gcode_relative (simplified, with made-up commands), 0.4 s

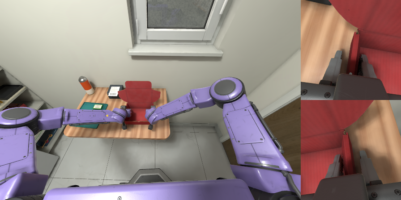R 550 -38 37, 66 -3 -75, -5 -100 0, 36. L 559 153 37, 66 -3 -75, -5 -100 -1, 36. Base. Camera 128 -3 672, 64 -3 -77, -4 -100 0

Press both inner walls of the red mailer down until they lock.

T1 G91 G1 X-1.7 Y0.6 Z0.1 A0.0 B0.0 C0.0 S35.9
T2 G91 G1 X0.0 Y0.0 Z0.0 A0.0 B0.0 C0.0 S36.1
